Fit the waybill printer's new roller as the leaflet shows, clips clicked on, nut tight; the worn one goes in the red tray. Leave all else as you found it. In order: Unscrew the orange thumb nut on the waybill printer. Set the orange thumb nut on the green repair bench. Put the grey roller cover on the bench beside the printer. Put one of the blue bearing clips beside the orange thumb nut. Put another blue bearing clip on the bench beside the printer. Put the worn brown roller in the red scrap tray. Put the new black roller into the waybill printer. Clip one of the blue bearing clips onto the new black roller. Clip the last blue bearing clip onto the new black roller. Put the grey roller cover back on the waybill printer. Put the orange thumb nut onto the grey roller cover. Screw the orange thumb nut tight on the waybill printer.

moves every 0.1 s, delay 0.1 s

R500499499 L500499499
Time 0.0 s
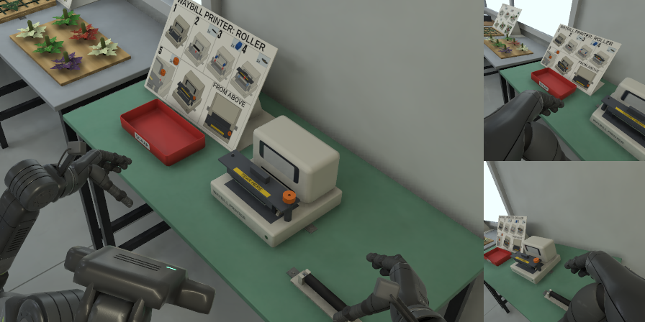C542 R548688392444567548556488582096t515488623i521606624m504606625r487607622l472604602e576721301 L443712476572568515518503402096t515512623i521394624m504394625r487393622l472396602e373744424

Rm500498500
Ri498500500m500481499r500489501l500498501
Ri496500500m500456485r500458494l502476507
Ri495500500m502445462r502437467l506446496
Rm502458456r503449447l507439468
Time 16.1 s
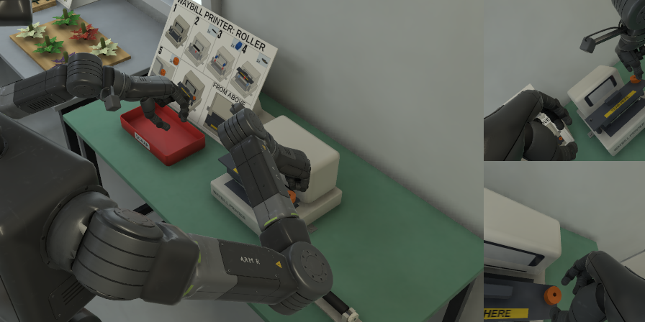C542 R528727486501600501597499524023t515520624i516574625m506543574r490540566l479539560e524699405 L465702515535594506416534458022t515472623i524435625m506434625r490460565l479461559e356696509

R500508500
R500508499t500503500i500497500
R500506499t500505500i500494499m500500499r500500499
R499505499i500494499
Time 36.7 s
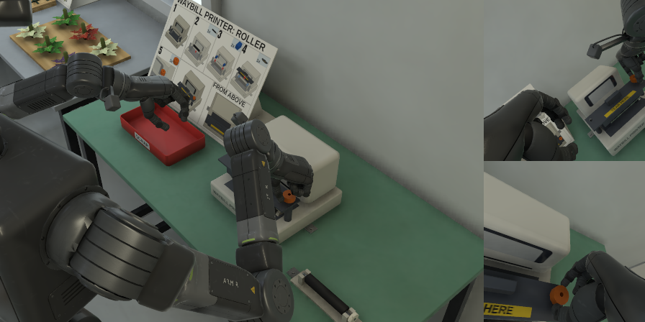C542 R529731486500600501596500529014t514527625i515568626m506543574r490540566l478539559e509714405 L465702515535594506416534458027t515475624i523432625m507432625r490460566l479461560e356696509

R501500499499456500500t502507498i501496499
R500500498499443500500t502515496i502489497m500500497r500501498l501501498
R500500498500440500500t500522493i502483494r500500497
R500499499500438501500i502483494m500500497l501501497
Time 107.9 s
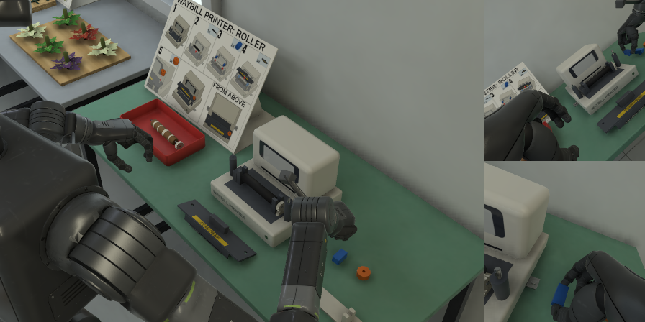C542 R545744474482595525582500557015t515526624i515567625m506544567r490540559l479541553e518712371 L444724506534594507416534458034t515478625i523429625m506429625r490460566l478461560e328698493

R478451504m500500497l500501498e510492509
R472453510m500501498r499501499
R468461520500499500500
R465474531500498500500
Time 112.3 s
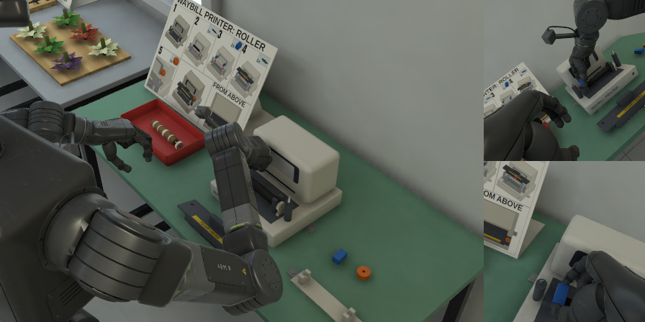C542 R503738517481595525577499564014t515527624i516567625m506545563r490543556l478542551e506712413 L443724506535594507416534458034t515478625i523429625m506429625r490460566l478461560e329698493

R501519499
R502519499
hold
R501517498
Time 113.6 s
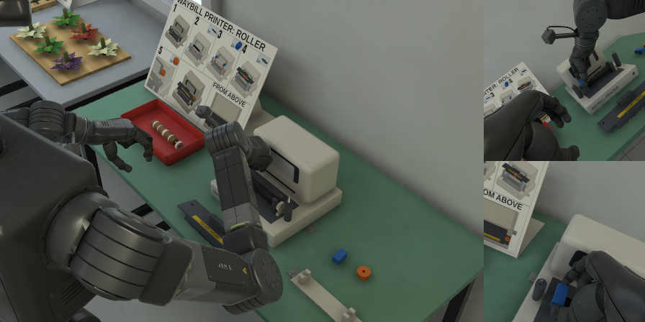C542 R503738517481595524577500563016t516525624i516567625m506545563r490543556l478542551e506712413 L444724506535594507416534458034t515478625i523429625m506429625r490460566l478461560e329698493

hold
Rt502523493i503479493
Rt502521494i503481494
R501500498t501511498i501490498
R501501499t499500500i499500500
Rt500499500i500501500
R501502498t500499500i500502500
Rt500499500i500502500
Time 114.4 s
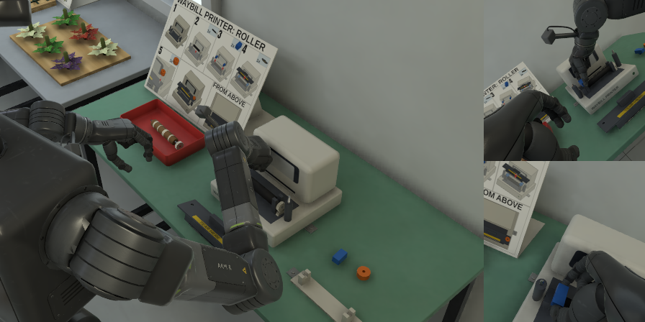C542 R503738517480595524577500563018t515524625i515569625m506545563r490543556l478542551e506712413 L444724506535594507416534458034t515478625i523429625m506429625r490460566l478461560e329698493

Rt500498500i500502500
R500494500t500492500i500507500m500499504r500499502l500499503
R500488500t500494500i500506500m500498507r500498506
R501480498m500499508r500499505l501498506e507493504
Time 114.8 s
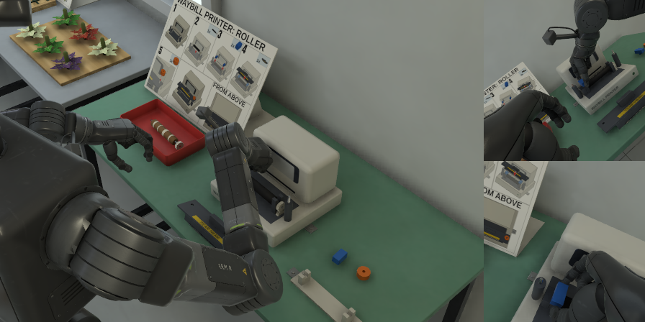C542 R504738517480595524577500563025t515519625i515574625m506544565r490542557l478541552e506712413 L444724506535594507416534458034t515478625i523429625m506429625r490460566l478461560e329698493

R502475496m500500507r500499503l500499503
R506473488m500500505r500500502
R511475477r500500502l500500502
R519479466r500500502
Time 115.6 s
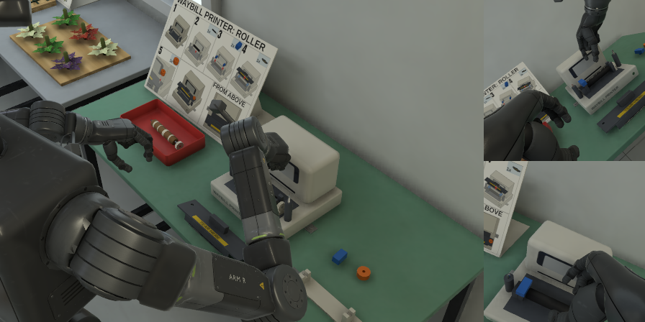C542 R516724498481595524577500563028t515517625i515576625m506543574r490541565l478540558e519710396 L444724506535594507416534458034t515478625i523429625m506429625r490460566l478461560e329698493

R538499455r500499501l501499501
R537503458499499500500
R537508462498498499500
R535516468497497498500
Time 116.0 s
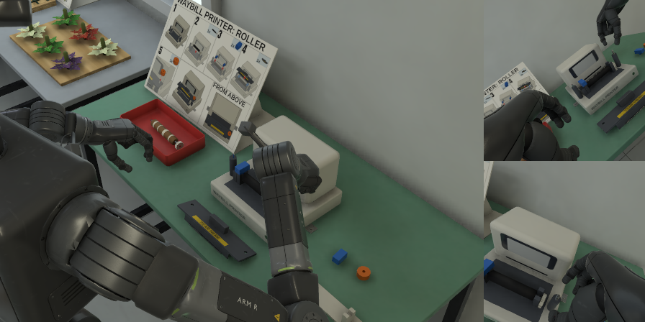C542 R530725481481595523577500564028t515517625i515576625m506543574r490540566l479539560e525706377 L444724506535594507416534458034t515478625i523429625m506429625r490460566l478461560e329698493

R533523475497496497500
R531529480496496496500
R530531483495495495500
R529531485495495495500
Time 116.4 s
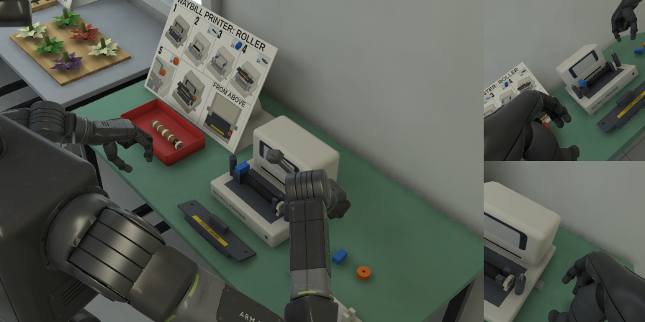C542 R545736470484597516573500569028t515517625i515576625m506543574r490540566l479539560e526703367 L444724506534594507416534458034t515478625i523429625m506429625r490460566l478461560e329698493

R529531485495495495500
R524527487496495496500
R518519490497497497500
R511511494498498498500
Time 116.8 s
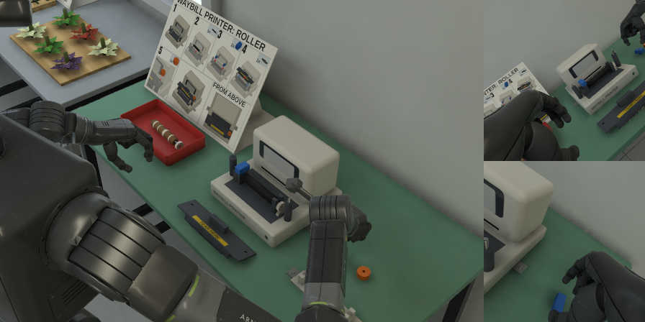C542 R555746465488599510568500573028t515517625i515576625m506543574r490540566l479539560e527702364 L444724506534594507416534458034t515478625i523429625m506429625r490460566l478461560e329698493

hold
hold
R500499500
hold
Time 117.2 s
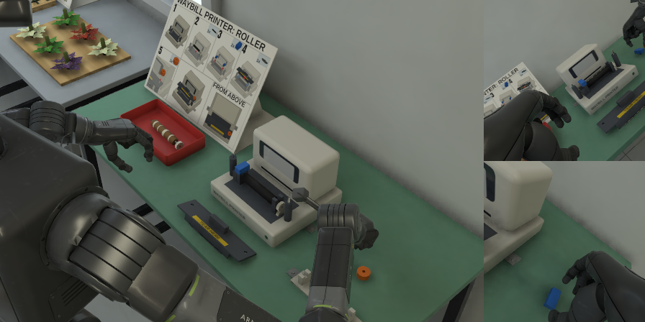C542 R557749464490599509567501574028t515517625i515576625m506543574r490540566l479539560e527702364 L444724506534594507416534458034t515478625i523429625m506429625r490460566l478461560e329698493

R500501500
R499505501501500500500
R499511502
R499515502
R500515501t500504500i500497500
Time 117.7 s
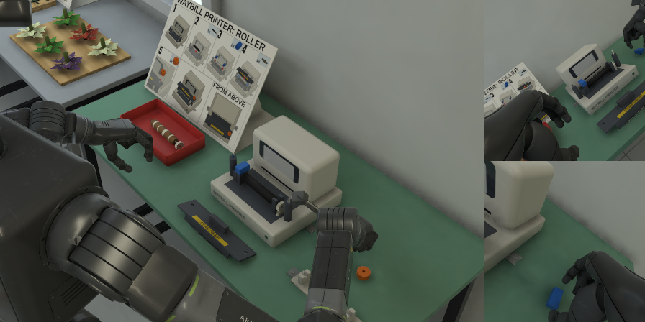C542 R556752464489599510567500574028t515517625i515576625m506543574r490540566l479539560e526703365 L444724506534594507416534458034t515478625i523429625m506429625r490460566l478461560e329698493

R500511500t500509500i500491500
R500506500t500503500i500498500
R499503500t500508499i501492499m500500499r500500499l500501499
Rt500503500i500496500m500500501r500501500l500501500
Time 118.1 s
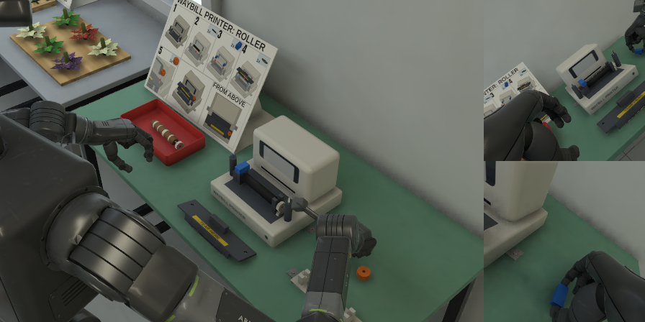C542 R556756464489599510567500574019t515523625i515571625m506543574r490540566l479539560e525704365 L444724506534594507416534458034t515478625i523429625m506429625r490460566l478461560e329698493

R500500500t500505500r500501500
Rt500503499m500500501
Rt501509498i502491498m500500498r500500498l500500498
Rt501515496i502485496m500500497r500500497
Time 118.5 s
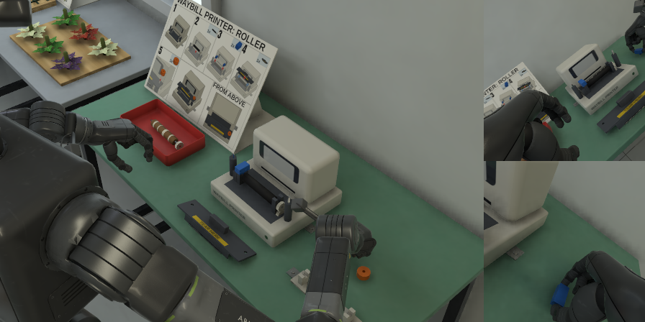C542 R556756464489599510567500574016t515526624i515569626m506543574r490541566l479540559e525704365 L444724506534594507416534458034t515478625i523429625m506429625r490460566l478461560e329698493

Rt501515496i502483495m500500497l501500497
Rt501517495i502482495m500500497r500500497
Rm500500497r500500497l501501498
R499500501m500500497l500500498
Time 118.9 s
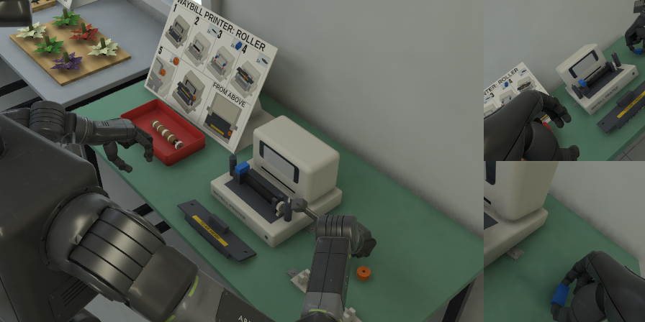C542 R556756464489599510567500574014t515526624i515568625m507543570r490541562l479540556e525704365 L444724506534594507416534458034t515478625i523429625m506429625r490460566l478461560e329698493

Rm500500497r500500497l500500498
hold
Rm500500497r500501497l500501498
hold
Rm500500497r499501498l500501498
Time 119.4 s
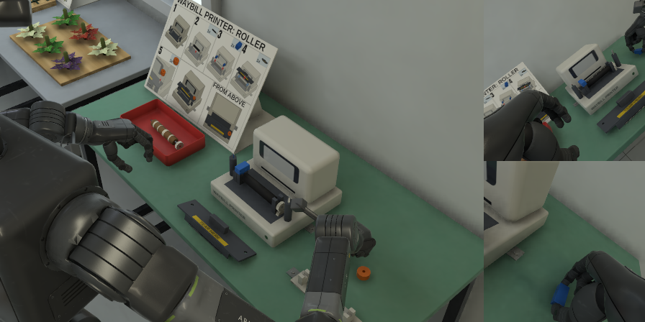C542 R556756465490599510567500574014t515526624i515568625m507543566r490541558l479541553e525705366 L444724506534594507416534458034t515478625i523429625m506429625r490460566l478461560e329698493

R500496500
R500490500
R499482501t501517496m500501499r500501499l500501499e506492498
R497478502
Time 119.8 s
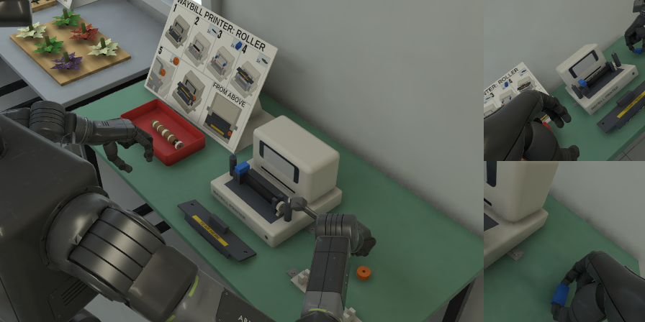C542 R556754465489599510567500574014t515526624i515568625m507543564r490542557l478541552e526703365 L444724506534594507416534458034t515478625i523429625m506429625r490460566l478461560e329698493

R491474504
R483468509
R475462514
R469460517
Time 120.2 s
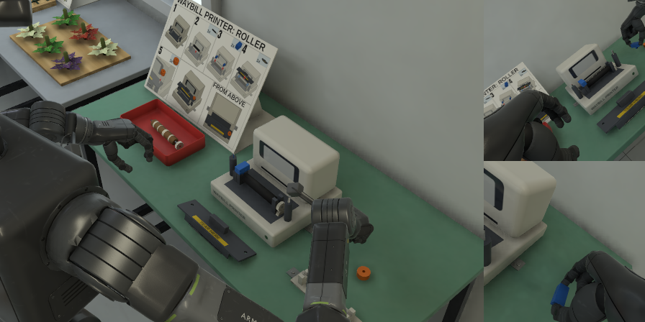C542 R552743467490599510568500574015t515526624i515568625m507544563r490542556l478542551e528701367 L444724506534594507416534458034t515478625i523429625m506429625r490460566l478461560e329698493

R466459520
R465461523500501500500
R464468528500503500500
R463478535500506500500
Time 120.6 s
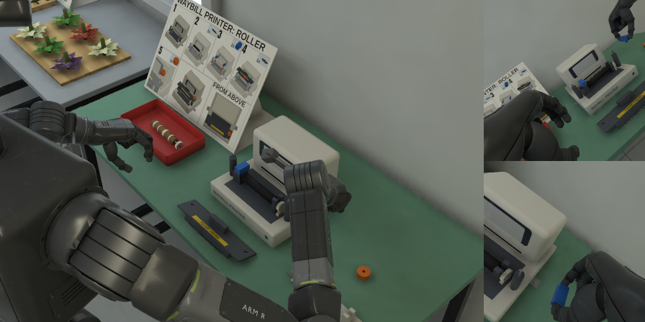C542 R538727475490599510568499573015t515526624i515568625m507544563r490542556l478542551e528702378 L444724506534594507416534458034t515478625i523429625m506429625r490460566l478461560e329698493

R465490540500508500500
R470500539499508500500
R478511529499506500500
R487519517500504500500
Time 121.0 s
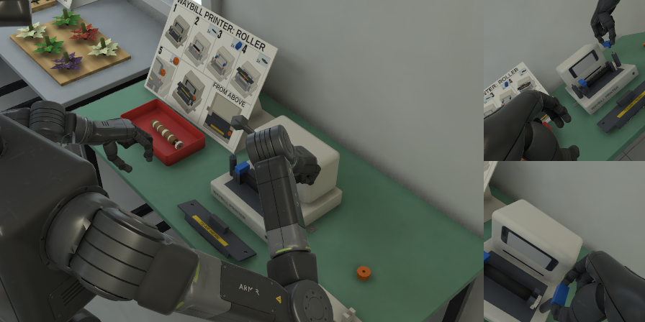C542 R525724490491599511575500566015t515526624i515568625m507544563r490542556l478542551e521706397 L444724506534594507416534458034t515478625i523429625m506429625r490460566l478461560e329698493

R495523506e493507501
R499521500e497505495
R500515499
hold
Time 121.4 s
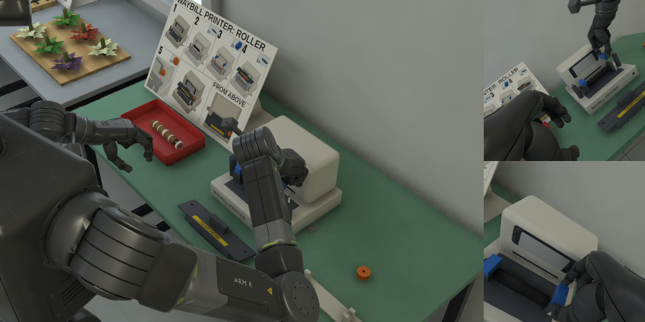C542 R523733493491599511577500564015t515526624i515568625m507544563r490542556l478542551e519709397 L444724506534594507416534458034t515478625i523429625m506429625r490460566l478461560e329698493

hold
hold
hold
R501500499
hold
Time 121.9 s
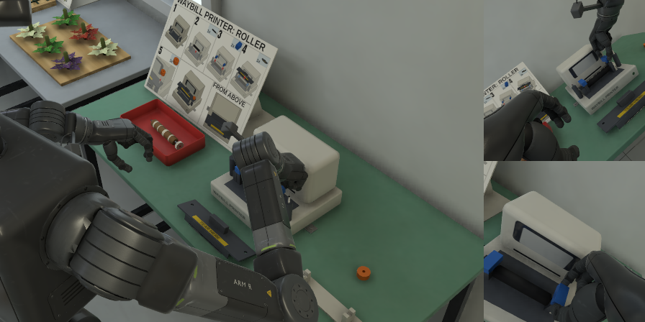C542 R523734493491599511577500564015t515526624i515568625m507544563r490542556l478542551e519709396 L444724506534594507416534458034t515478625i523429625m506429625r490460566l478461560e329698493

R501501498
R501503498
R501505498
R500506498
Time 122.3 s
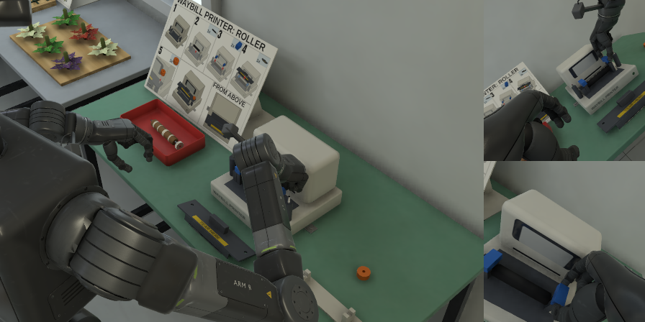C542 R523735493491599511577500564015t515526624i515568625m507544563r490542556l478542551e519709396 L444724506534594507416534458034t515478625i523429625m506429625r490460566l478461560e329698493

R500506499
R500506499
R500504500
hold
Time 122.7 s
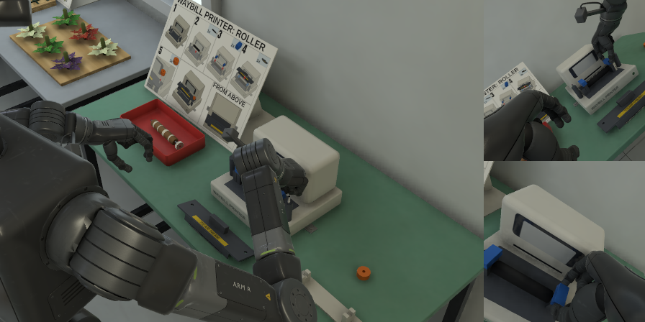C542 R523738493491599511577499564015t515526624i515567625m507544563r490542556l478542551e518710395 L444724506534594507416534458034t515478625i523429625m506429625r490460566l478461560e329698493

hold
R501501499t503527491i504473490
R501502499t505539483i507462482
R501503498t505540482i508462481m500501500
R501504498t505541481i508461480
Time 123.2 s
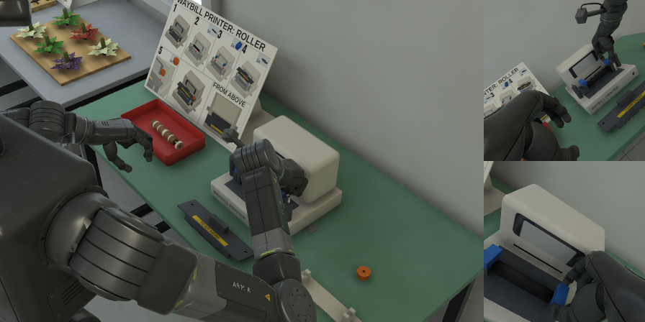C542 R523738493491599511577499564014t515527624i515567625m507544563r490542556l478542551e518710395 L444724506535594507416534458034t515478625i523429625m506429625r490460566l478461560e329698493

R501506499
R501509499
R501512499
R501515499
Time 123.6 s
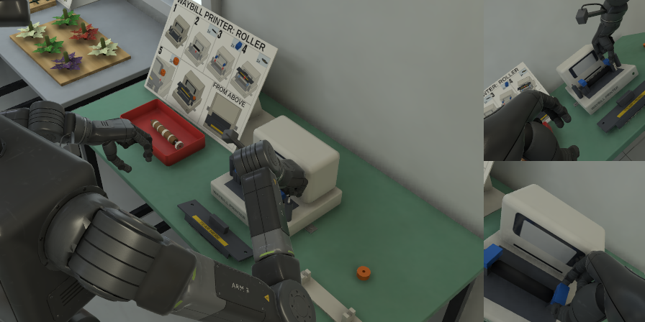C542 R523738493492599512577499564014t515527624i515567625m507545563r490542556l478542551e518710395 L443724506535594507416534458034t515478625i523429625m506429625r490460566l478461560e329698493

R501517499
R501519499
R501519498
R501519498
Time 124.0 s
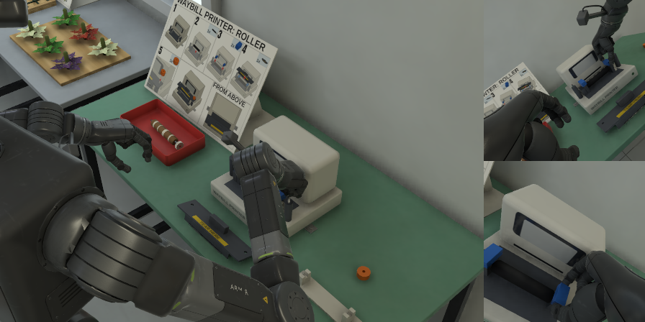C542 R523739493492599513577498564014t515526624i515566624m507545563r490542556l478542551e518711394 L443724506535594507416534458034t515478625i523429625m506429625r490460566l478461560e329698493

R500517498
R500515498t503532488i505470488
R500511498t501512497i502489497
R500507498t500501500i499499500
R500504499t499505500i498502500m500498511r500498510l501497508
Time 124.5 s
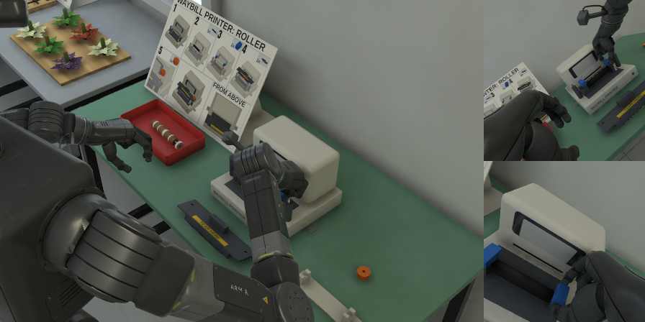C542 R523739493492599512577498564016t516526624i516567625m507545563r490542556l478542551e518711395 L444724506535594507416534458034t515478625i523429625m506429625r490460566l478461560e329698493

R500500499499500500500t500513498i501493499m500498510r500498508l501497507
R500496499t501524494i503481495m500499505r500499505l501498504
R500495499t503535487i505469488m500500498r500501498l500501498
Rt503534486i505468487r500500497l501500497
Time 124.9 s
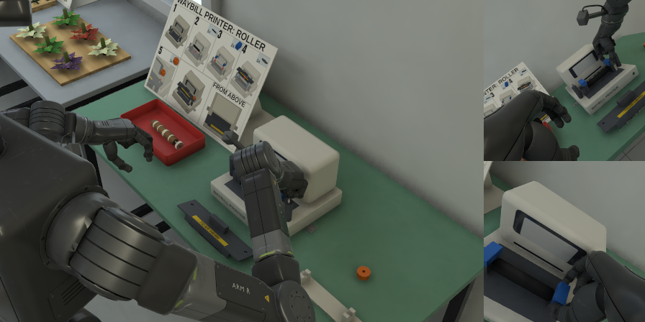C542 R523739493492599511577500564014t516527625i516568625m507543571r490540563l479539557e518711395 L444724506535594507416534458034t515478625i523429625m506429625r490460566l478461560e329698493

Rt502529489i504473490m500500497r500500497l501500498
Rt502525492i504477493m500500497r500500497l500501498
Rt501521494i503481495m500500497l500500498
Rt501517495i503485496m500500497r500501497l500500498
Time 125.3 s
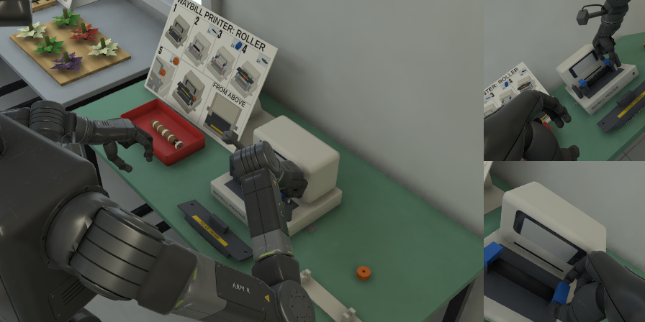C542 R523739493492599511577499564014t515527625i515568625m507543567r490541559l479540554e518711395 L444724506534594507416534458034t515478625i523429625m506429625r490460566l478461560e329698493

Rt500509498i501492498m500500499r500500499l501500500
R501498499t500501500i499500500m500500502r500500501l500500501
R501499499t500499500i499501500
R501500499i500502500l500500501
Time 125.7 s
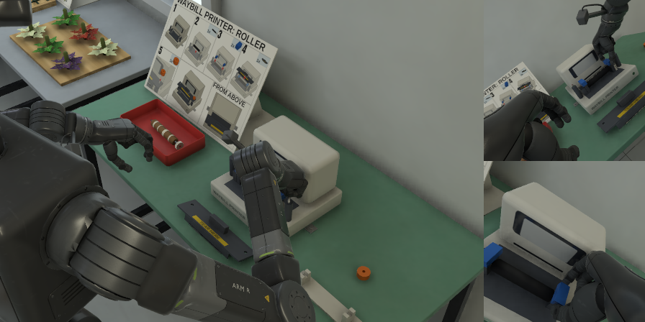C542 R523739493492599511577499564017t515525625i514569626m507543567r490541559l479540554e518710395 L444724506534594507416534458034t515478625i523429625m506429625r490460566l478461560e329698493

Rt500499499r500500501
Rt500499499i500503499
R500496499t500491499i500508500m500500502r500500502l500500502
R500489499t500491499i500506500m500500504r500499504l501499503
R500481499t500494500i501503500m499500505r500499505
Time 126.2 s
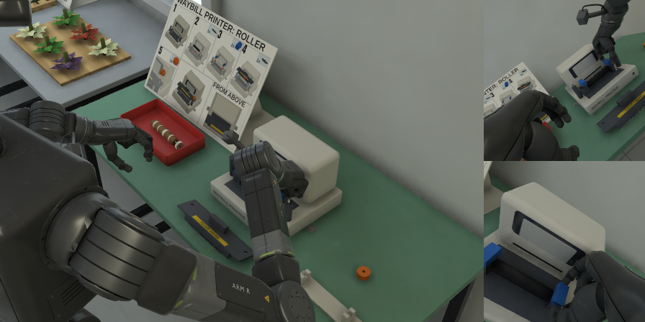C542 R524738493492599511577499564025t515520624i515575625m507543569r490541561l478540555e518710395 L444724506534594507416534458034t515478625i523429625m506429625r490460566l478461560e329698493

R501476497t500499500l500499502
R505473491t500501500m500501503l500500502e511490498
R511474480
R520478470500498500500t500501500r500500501 L503500497t500498500i500501500
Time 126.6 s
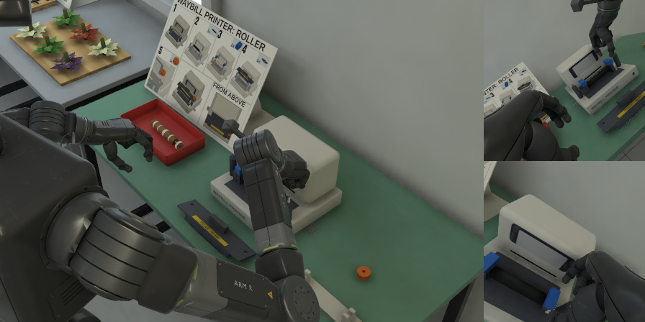C542 R525729490492599511577499564029t515516624i515576625m506543574r490540565l479539558e522707394 L444724506535594507416534458034t515478625i523429625m506429625r490460566l478461560e329698493

R527483463500493499500l500500501 L508502492t500492498i500503499m500503499r500500499l501500499
R529489464499487499500 L515505485t500497500i500502500m500502500r500500501l501500500e516517497
R528495471499483498500 L523509479t500495499i500502500m500502500r500500501e525525494
R524500479499481498500 L528511476t501489498i500505499m500505499r500500498l500499498
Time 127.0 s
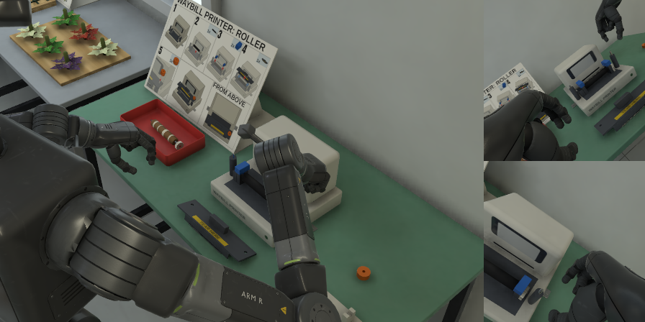C542 R536722476492599509566498575028t515517624i515576625m507544574r490540566l479539559e529701378 L449727501535594507416534458028t515474624i523431625m506431625r490460566l479461560e335705492

R522503484499480498500 L530513474t500499500i500501500m500501500r500500499l500499500
R521504486499480498500 L531514475499499501500t499504501r500500501l500500501
R520504486500480498500 L533514477498498503500m500498501r500500502l500500501
R519504486500481498500 L533514482498496506500r500500501
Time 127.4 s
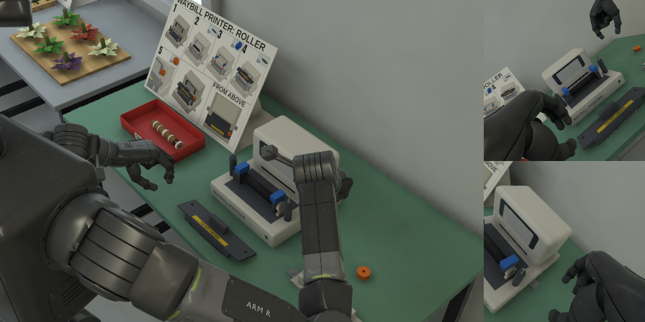C542 R544724470493600506546498589028t515517624i515576625m507544574r490540566l479539559e533695368 L460732493534594506416533457025t515472624i523432625m506432625r490460566l479461560e350717486

R520504487499480498500 L533514486497495509500
R520504488499480498500 L531514491496494510500
R519504487500480497500 L530513496495493511500
R519504487500480497500 L530514499495492513500
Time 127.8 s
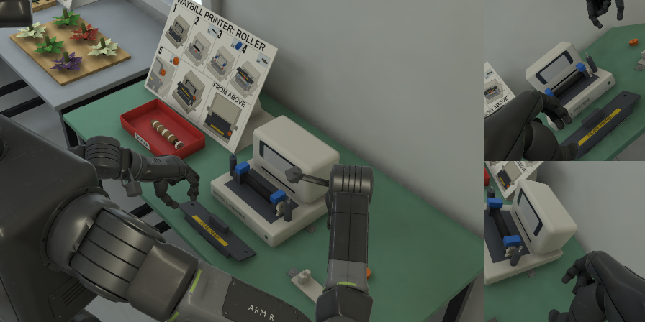C542 R552726465494600504520498598028t515517624i515576625m507544574r490540566l479539559e535690364 L473738488521598504416520449027t515474625i523432625m506432625r490460566l479460559e371723483

R519504487499481497500 L529513501495492514500
R519504487499480497500 L529513502495492514500
R519504487499480497500 L527512503495492514500
R518503487500481498500 L522510503495493512500
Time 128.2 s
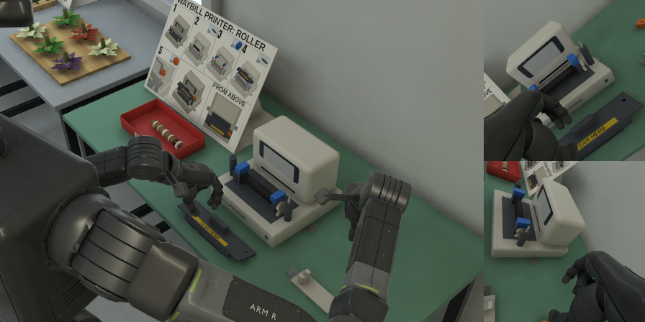C542 R560728459497600502493498600028t515517624i515576625m507544574r490540566l479539559e536688365 L484744488502600497420500439027t515474625i523432625m506432625r490460566l479460559e392721481

R516503488499482498500 L515507502497495508500
R513502490499485498500 L508503501498497505500
R508501493500489498500
R504500495500493499500 L499499500500499500500
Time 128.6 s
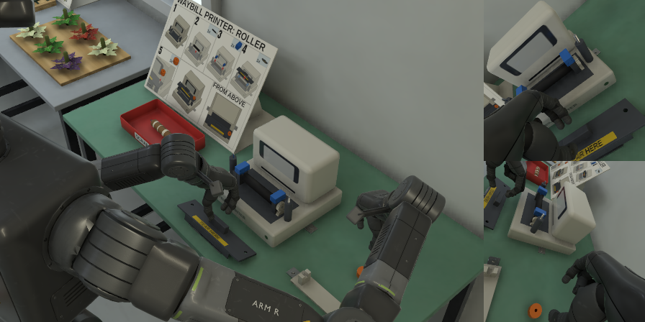C542 R567730455499600501471499596028t515517624i515576625m507544574r490540566l479539559e537687368 L490747488491599493425488435027t515474625i523432625m506432625r490460566l479460559e400719480

L499499500
hold
R499499500
hold
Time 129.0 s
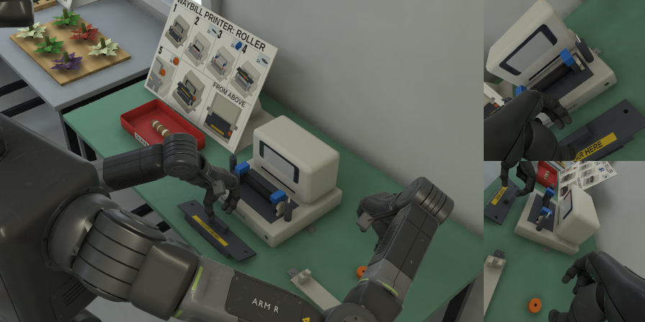C542 R568730454500600501466499594028t515517624i515576625m507544574r490540566l479539559e537687368 L490747488491599493426489434027t515474625i523432625m506432625r490460566l479460559e400719480

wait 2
L497499500
R498498499
L497499501
hold
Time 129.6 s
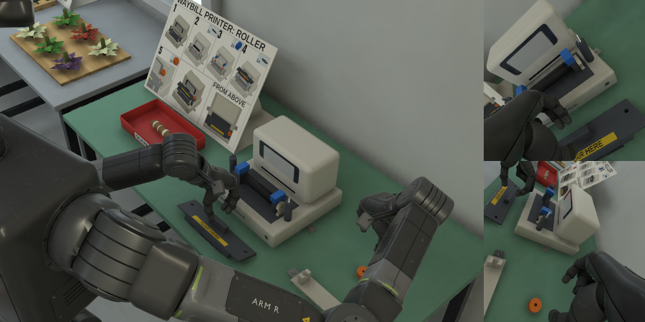C542 R568730454500600501466499594028t515517624i515576625m507544574r490540566l479539559e537687368 L490747488491599493425489434027t515474625i523432625m506432625r490460566l479460559e400719480

hold
hold
L498503500e498500503
L498507499500501499500
L498512500
